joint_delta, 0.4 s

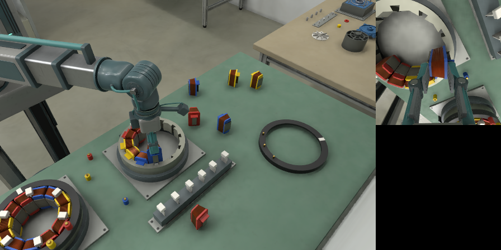R joints -25 95 82 82 0 -95 -35, 612 265 137, 0 0 -100, 87 -50 0, 29. Torso joints 658. Base. Camera 1066 -15 767, -51 47 -73, 69 73 -1

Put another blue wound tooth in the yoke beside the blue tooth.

R501481500500500519499472 B500500500
